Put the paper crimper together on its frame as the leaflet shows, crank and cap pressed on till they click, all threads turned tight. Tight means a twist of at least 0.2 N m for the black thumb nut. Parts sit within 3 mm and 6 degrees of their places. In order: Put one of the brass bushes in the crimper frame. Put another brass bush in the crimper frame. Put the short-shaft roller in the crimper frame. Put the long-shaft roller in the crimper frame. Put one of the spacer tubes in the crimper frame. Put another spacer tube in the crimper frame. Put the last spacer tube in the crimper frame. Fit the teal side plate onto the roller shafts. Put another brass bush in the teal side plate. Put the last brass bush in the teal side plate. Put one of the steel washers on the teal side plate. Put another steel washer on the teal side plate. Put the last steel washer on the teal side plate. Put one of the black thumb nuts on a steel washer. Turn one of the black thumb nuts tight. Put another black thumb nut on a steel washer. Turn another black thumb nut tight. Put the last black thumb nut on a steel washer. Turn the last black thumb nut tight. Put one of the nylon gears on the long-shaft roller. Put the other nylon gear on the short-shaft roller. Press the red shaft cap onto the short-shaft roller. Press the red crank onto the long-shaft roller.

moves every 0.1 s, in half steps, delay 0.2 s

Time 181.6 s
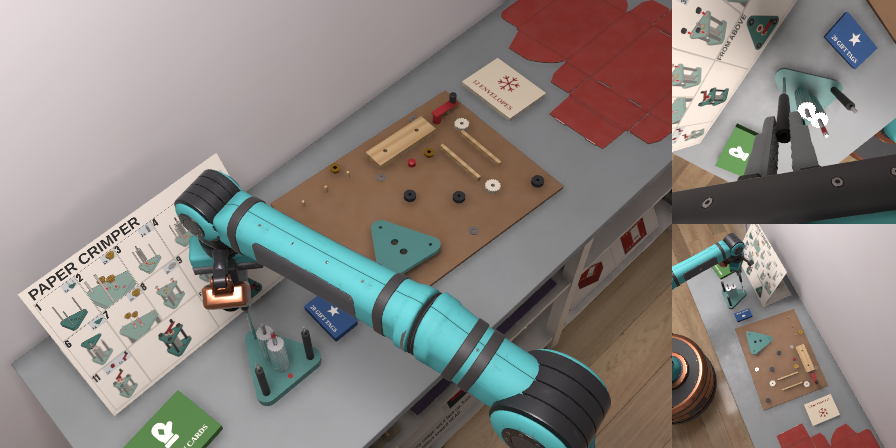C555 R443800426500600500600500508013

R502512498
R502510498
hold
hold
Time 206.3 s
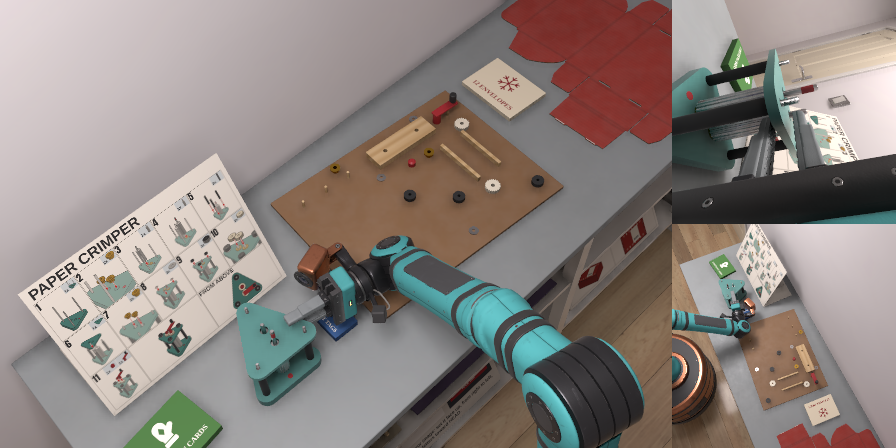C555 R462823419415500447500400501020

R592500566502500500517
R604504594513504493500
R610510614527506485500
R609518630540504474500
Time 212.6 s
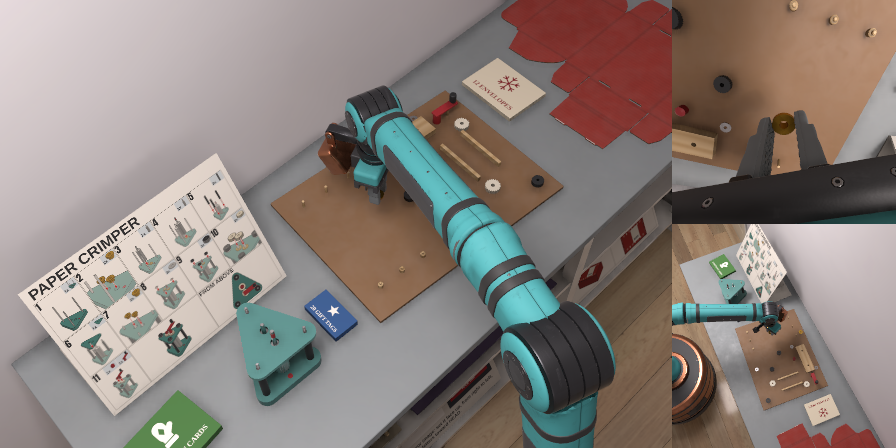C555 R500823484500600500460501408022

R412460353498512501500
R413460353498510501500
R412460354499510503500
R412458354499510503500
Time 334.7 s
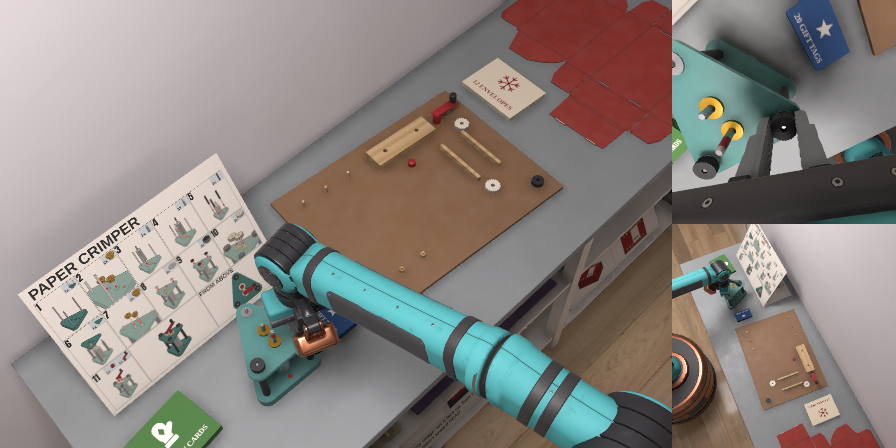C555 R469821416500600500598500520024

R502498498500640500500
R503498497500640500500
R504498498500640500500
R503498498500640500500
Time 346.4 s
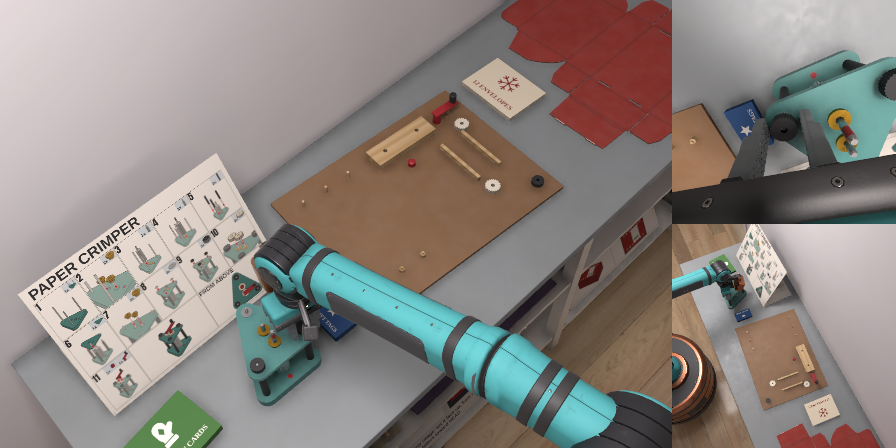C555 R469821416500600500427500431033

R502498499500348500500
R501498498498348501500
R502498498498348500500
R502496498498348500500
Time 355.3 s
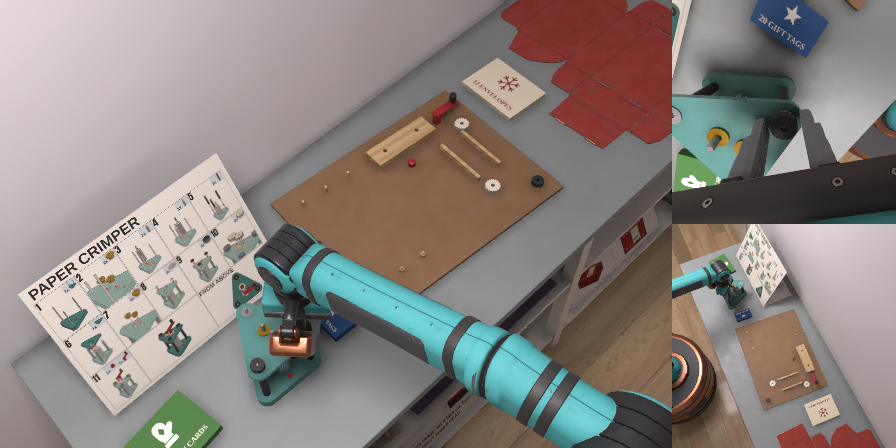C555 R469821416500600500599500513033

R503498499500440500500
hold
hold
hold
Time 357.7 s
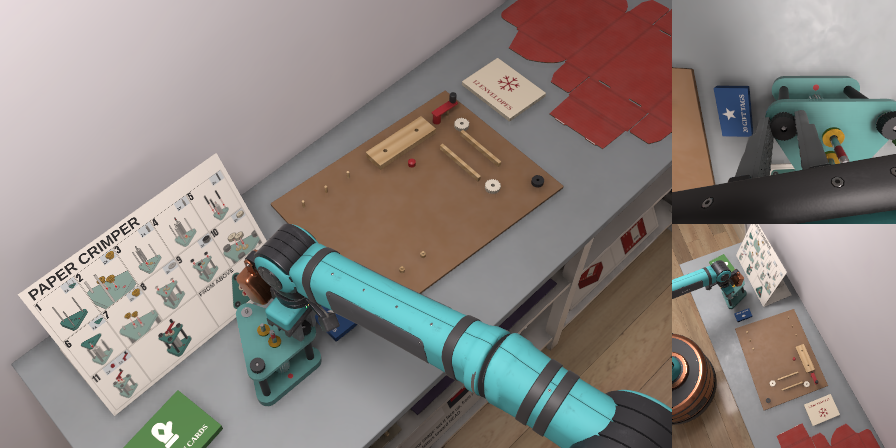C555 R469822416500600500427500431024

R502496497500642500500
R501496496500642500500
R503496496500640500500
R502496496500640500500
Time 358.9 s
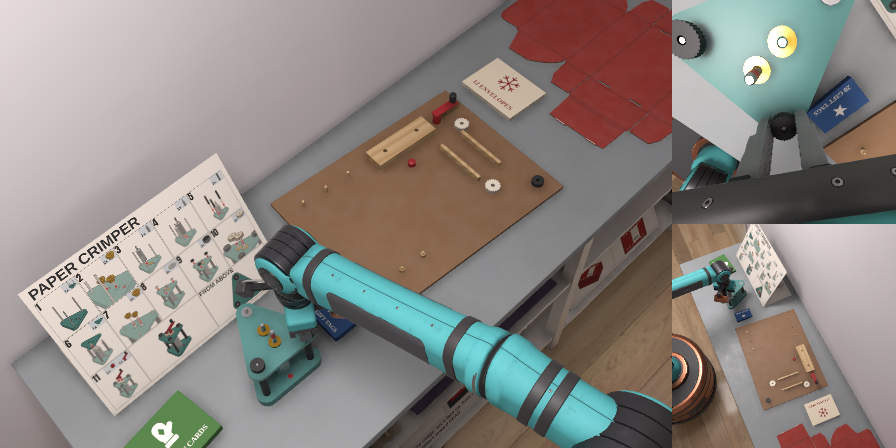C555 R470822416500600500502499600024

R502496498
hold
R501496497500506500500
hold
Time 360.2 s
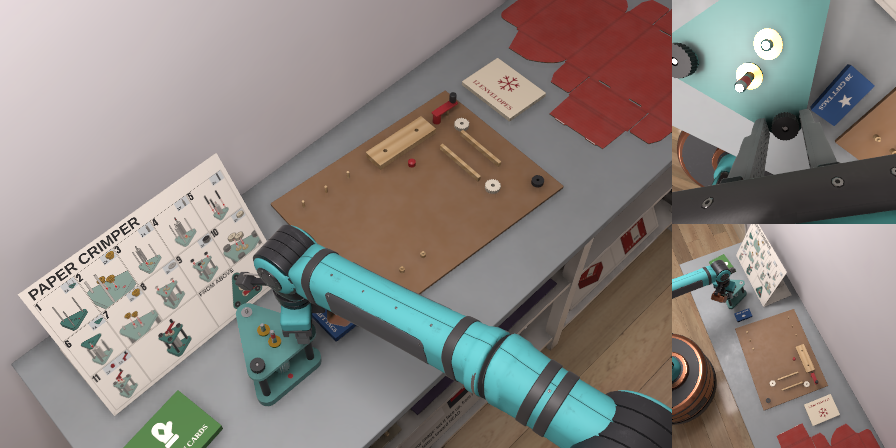C555 R469821415500600500471500596033

R503498499499356502500
R503498497499358502500
R503498497500358500500
R502498499500358500500
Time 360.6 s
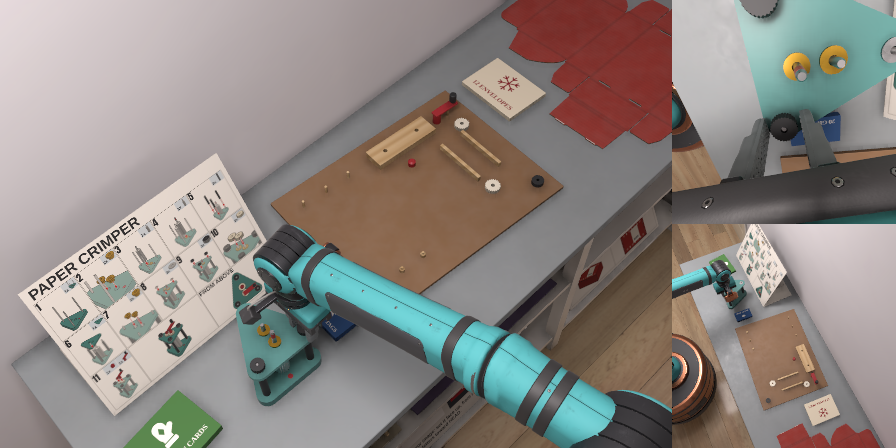C555 R469822416500600500411500546033

R502498499500356500500
R502498500500356500500
R502496498500356502500
R503496499499356502500
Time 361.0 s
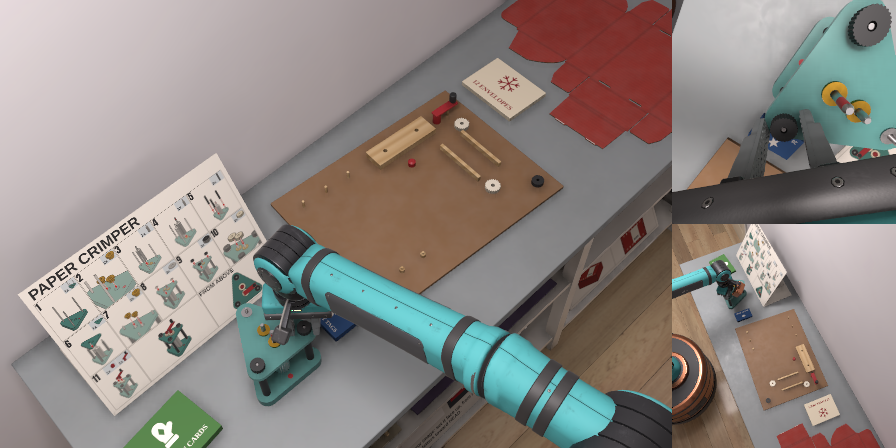C555 R469822416501600500402501479033

R503496499499364502500
R503498500500402500500
R502498499500444500500
hold
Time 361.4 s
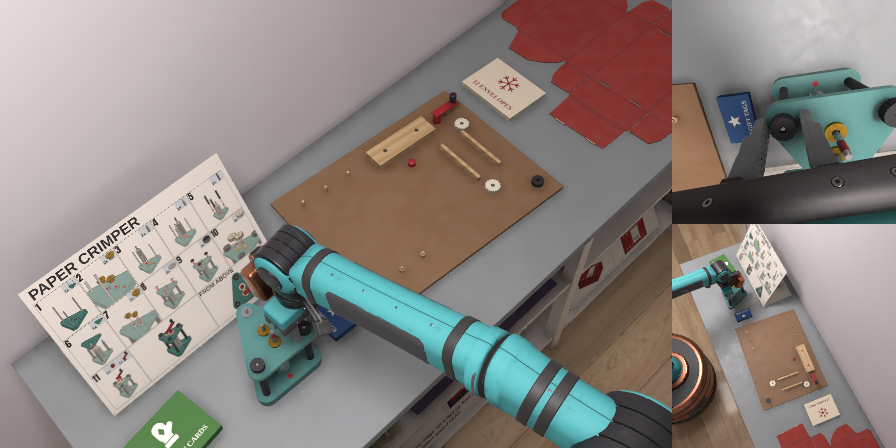C555 R469821416500600500445500417033

hold
hold
hold
R502498499500542500467
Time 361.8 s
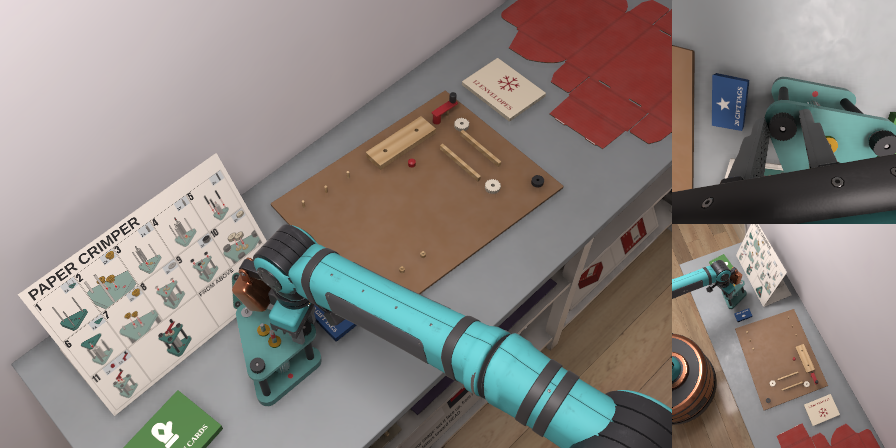C555 R469822415500600500459500409033

R502498499500584500500
R502498499500620500500
R502498499500632500500
R501498499501636501500
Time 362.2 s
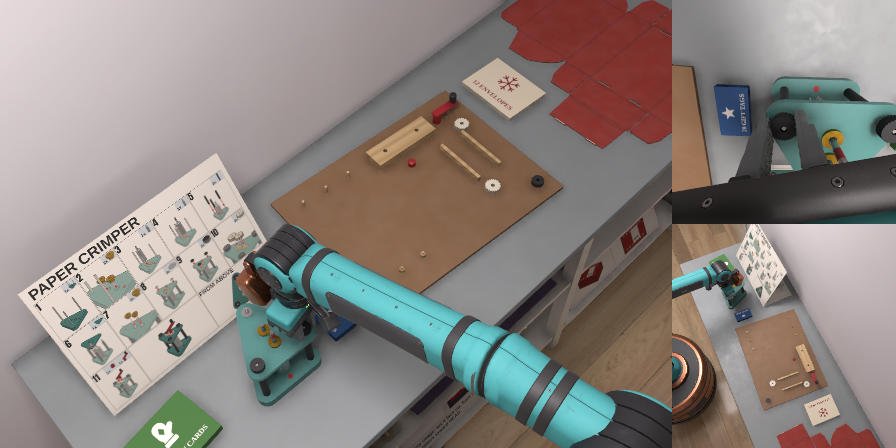C555 R469822416500600500424500435023

R501498498502636501500
R501498498502638501500
R502498499502634500500
R502498498502616500500
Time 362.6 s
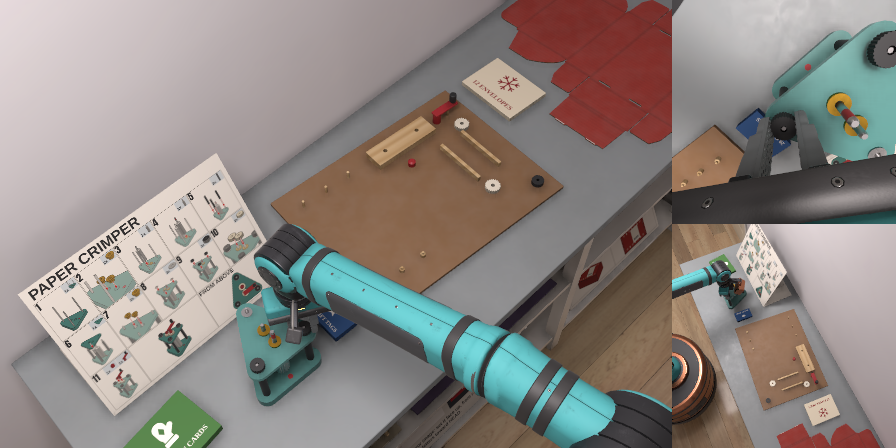C555 R469822416500600500400500504023

R502498498502594500500
R501498497500578500500
R501498497500570500500
R501498497500566500500
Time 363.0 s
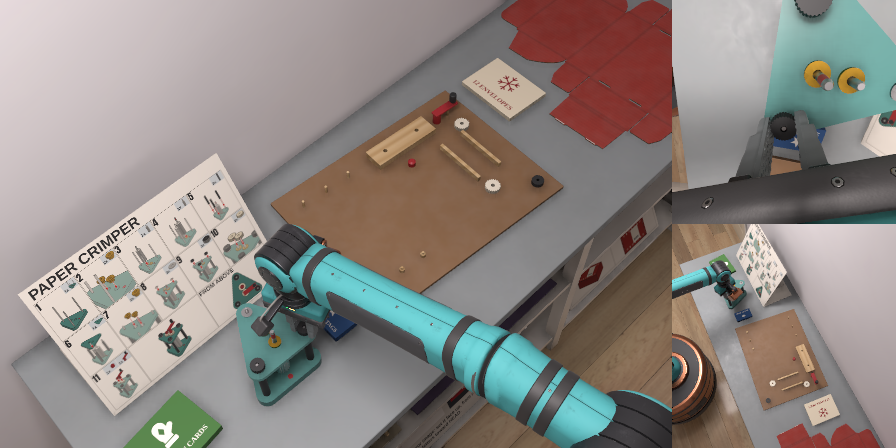C555 R470822416500600500414500551023

R500498497500566500500
R502498499500566500500
R501498499500564500500
R501498498500554500500
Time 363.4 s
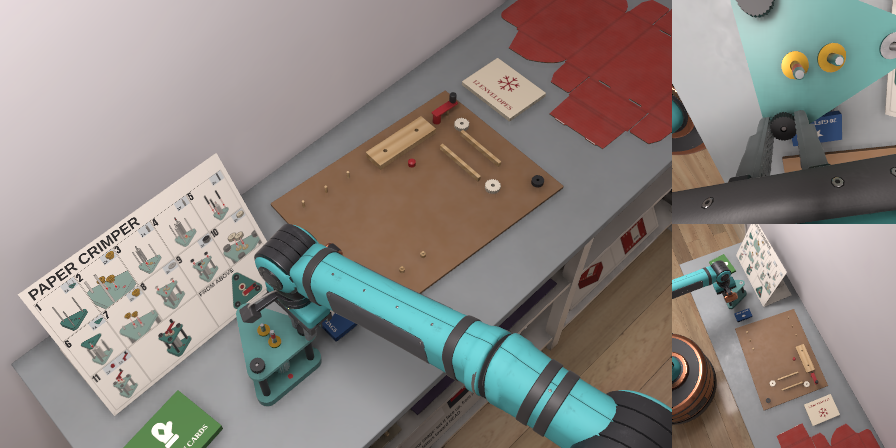C555 R470822416500600500438500578023

R501498498500540500500
R501498498500498500500
hold
hold
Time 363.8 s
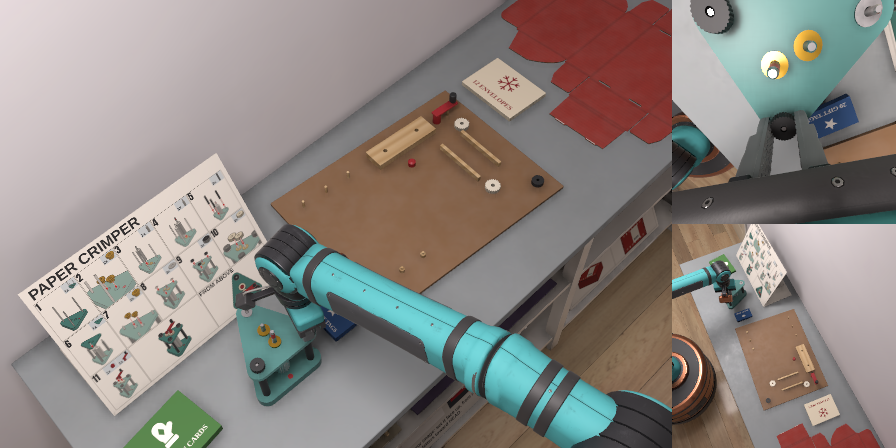C555 R470822416500600500455500590023

hold
hold
R501498498500514500500
R501498498500528500500
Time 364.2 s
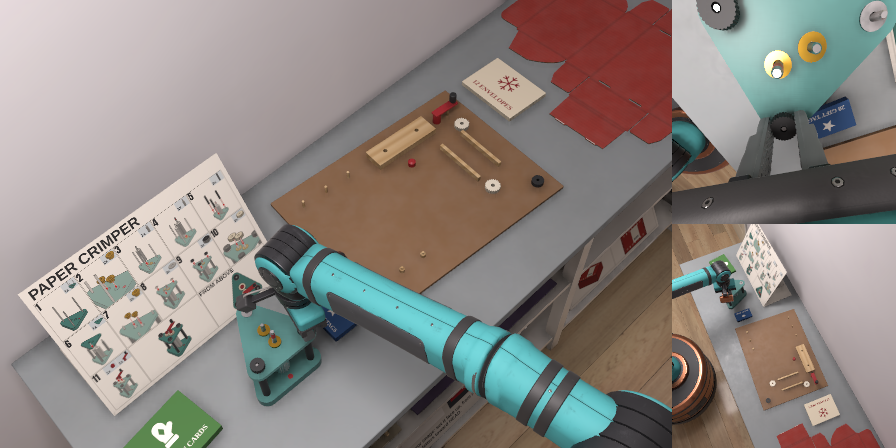C555 R470822416500600500451500587023

R501498498500528500500
hold
hold
R503498499500504500500
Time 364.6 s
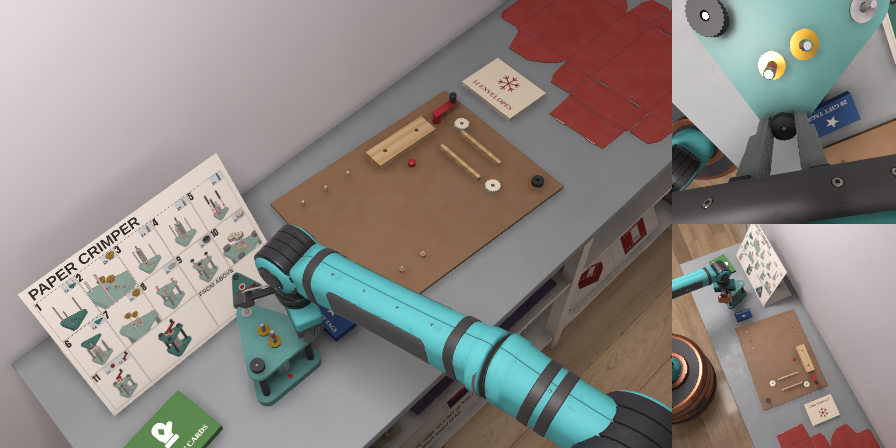C555 R470822416500600500462500592023

hold
hold
R503498499500502500510
hold
hold
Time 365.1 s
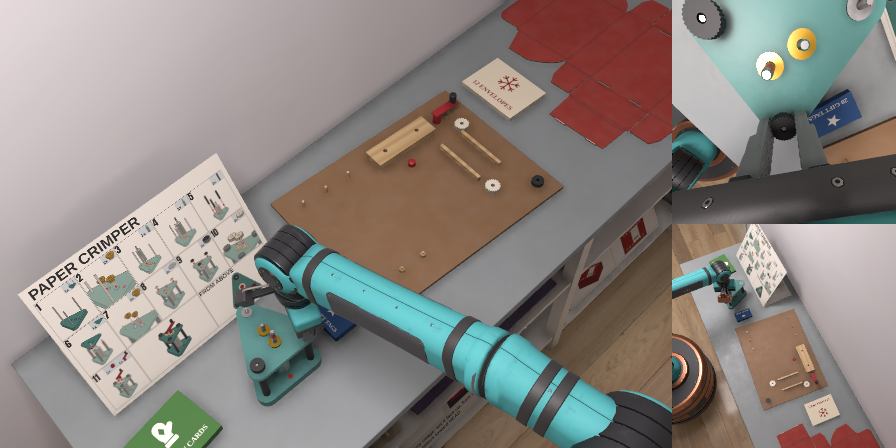C555 R470822416500600500463500593027

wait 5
R503498499
hold
hold
R503478499
R507458503
R530444523499498502500
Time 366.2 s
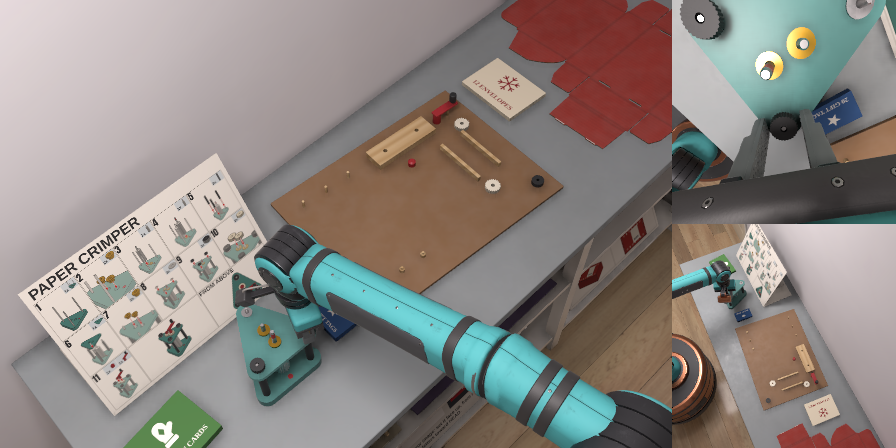C555 R470822416500600500463500593033

R557446546499492502505
R590464572500480500500
R610482590500468500500
R622502600500456500500
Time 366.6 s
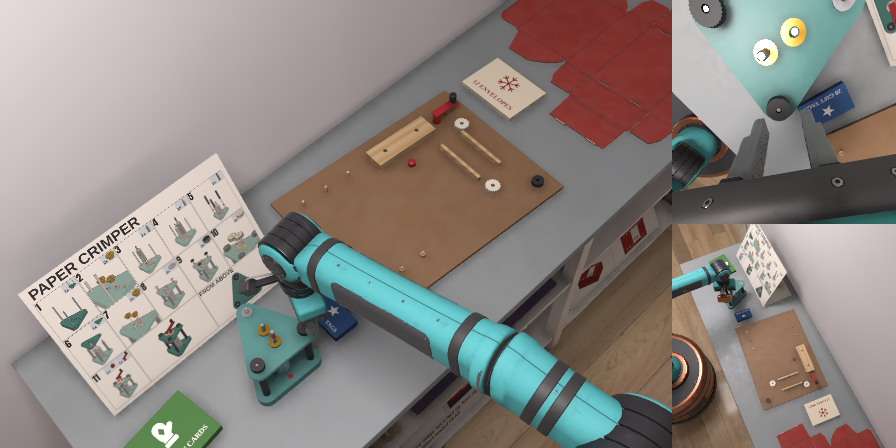C555 R474814420500600500461500592038

R627514603500446500500
R629520604503438499500
R629524605503432499500
R629526605503428500500
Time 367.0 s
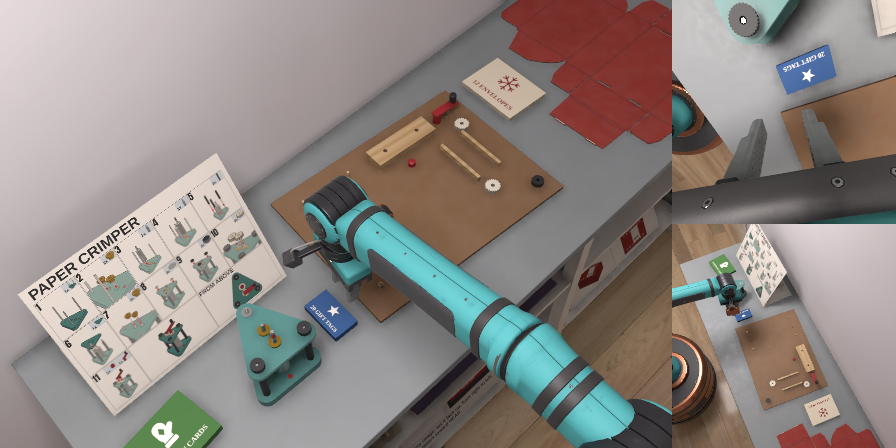C555 R495815438499600499437500578038

R630526605501424499500
R630526606503420497500
R631526605503418498500
R629526604504416498500
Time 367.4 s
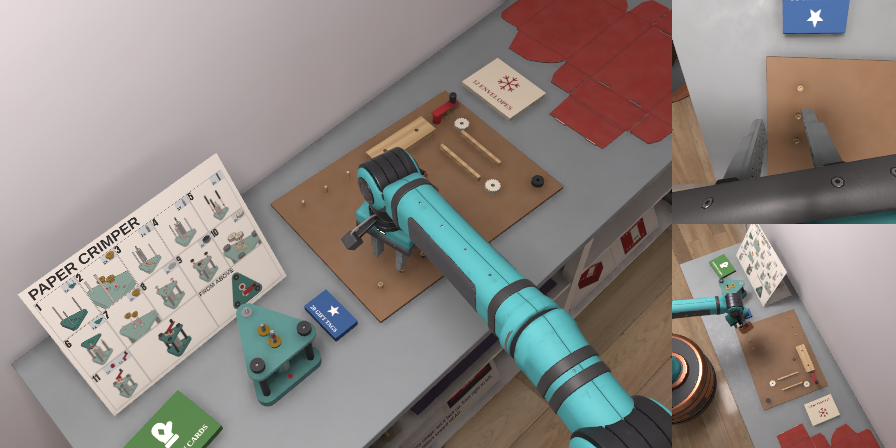C555 R513818452499600499414499551038

R628526605502416499500
R628526605502416499500
R630526605502416498500
R628526605502418498500
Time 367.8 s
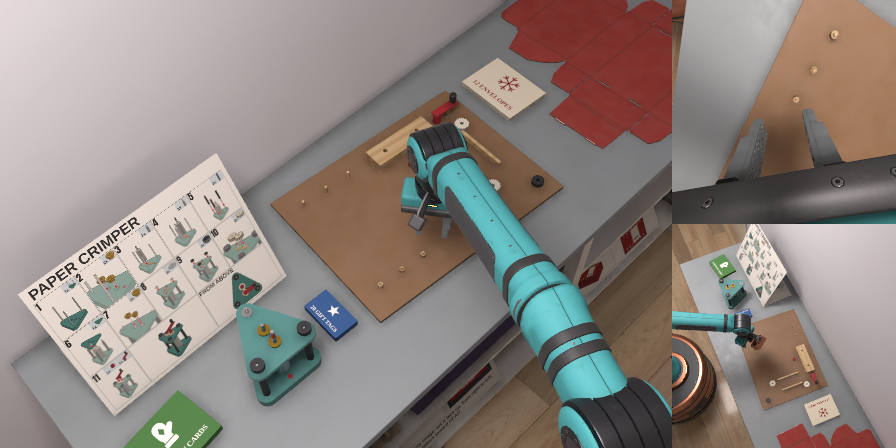C555 R536823471499600499400499502038

R629526606502420498500
R627528604500424498500
R628528605501428498500
R626530605501434498500
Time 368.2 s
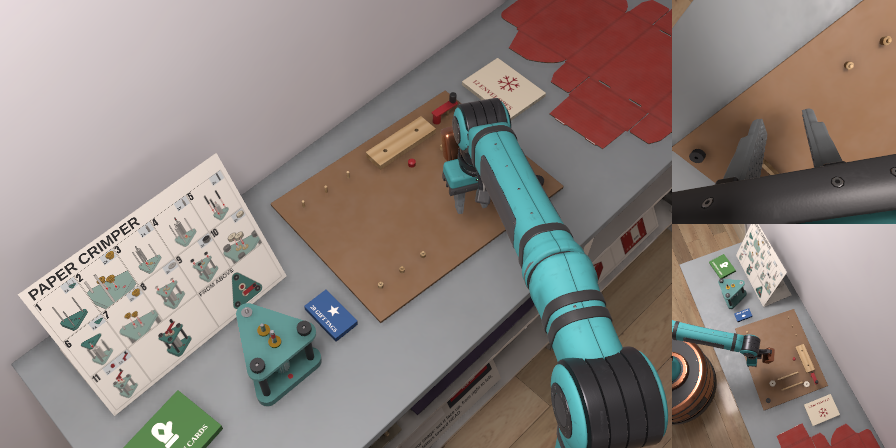C555 R553827486499600500407499464038

R625532604503440499500
R616536596503448500500
R603540583501458498500
R578544564501472499500
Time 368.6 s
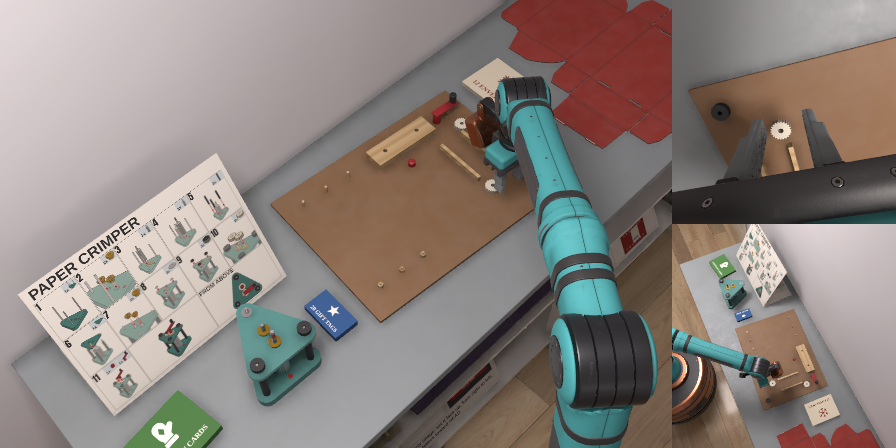C555 R573832503499600500426499433038

R553544543501482499500
R531532524
hold
hold
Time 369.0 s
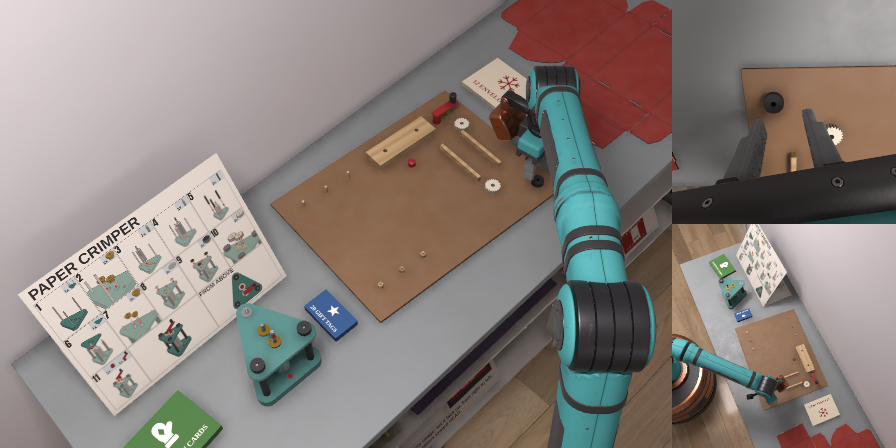C555 R586839514499600500438499422038

hold
R499498498
hold
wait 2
R496496498
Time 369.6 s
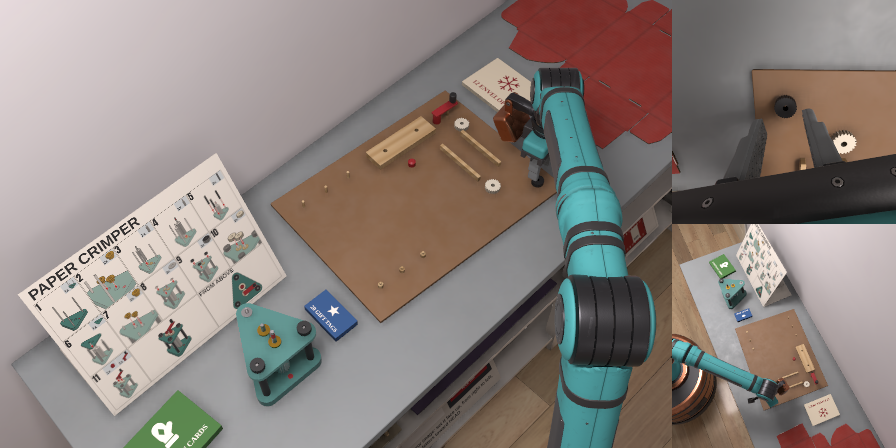C555 R587840514500600500438500421038

R495496497
hold
hold
hold
R502512496
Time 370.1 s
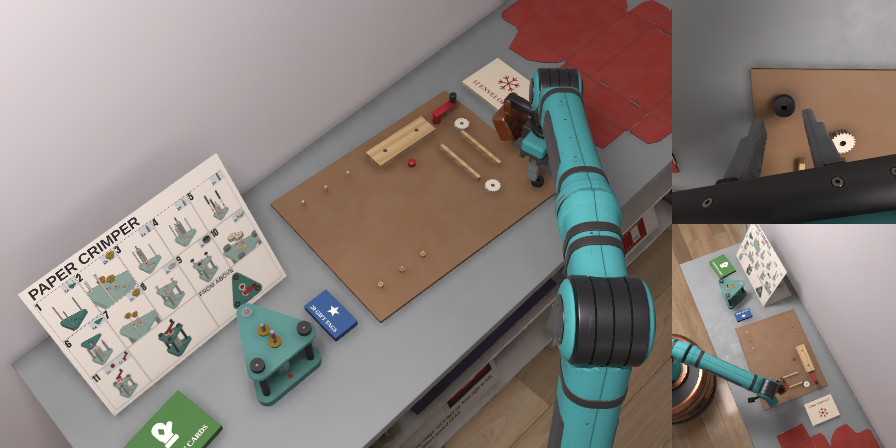C555 R586840514500600500438500421038

R502528493499500498500
R504542492
R502546493
R501540494
R500530497
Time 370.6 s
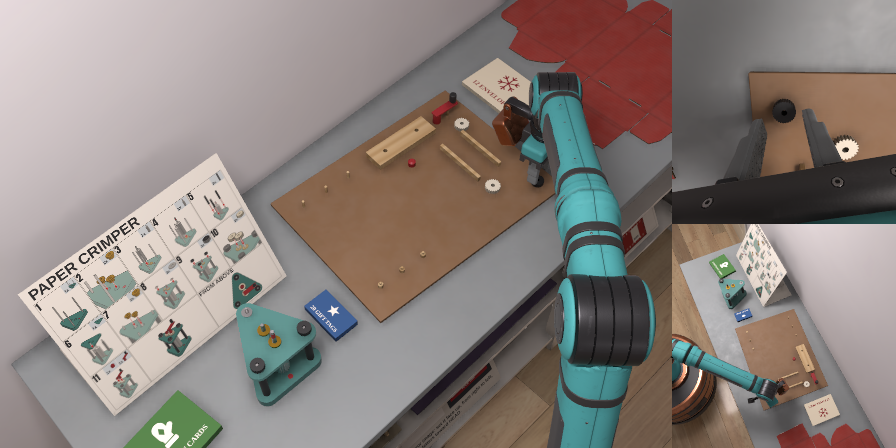C555 R587845513500600500438500421038

hold
hold
R499500498
R499498498500500500483
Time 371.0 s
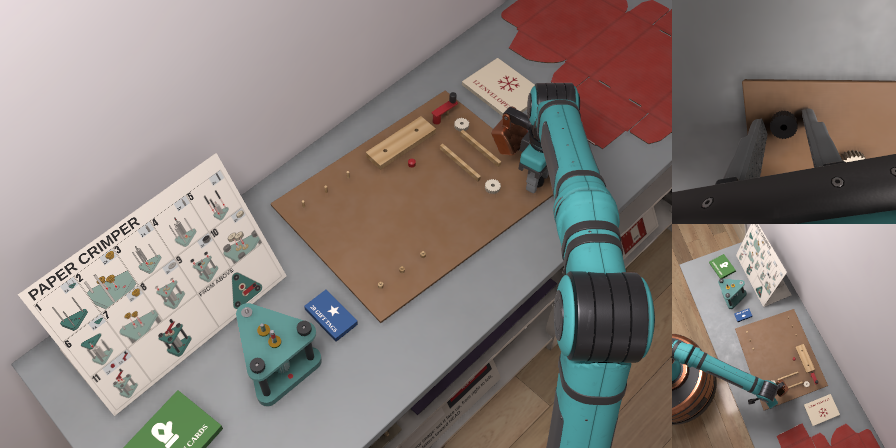C555 R587850513500600499438500421038

hold
hold
hold
hold
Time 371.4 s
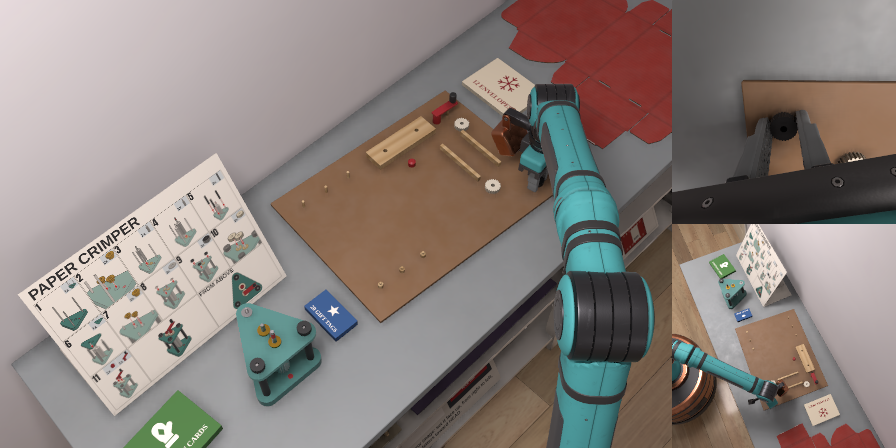C555 R587850513500600499438500421024

hold
R487480490502500499509
R471464479502498499500
R442448462500488500500
R414444446500474500500
R388448429498456501500
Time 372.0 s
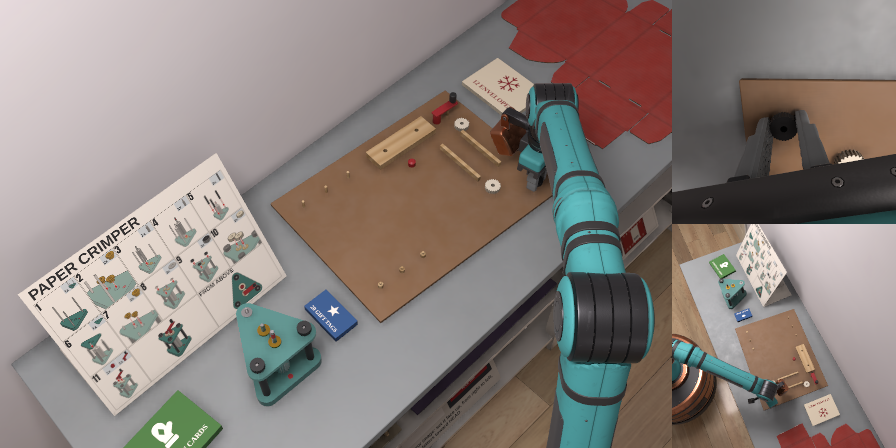C555 R585848512501600500439500421025

R368450417501442502500
R360456410499430503500
R354458406499422503500
R351462406498414501500
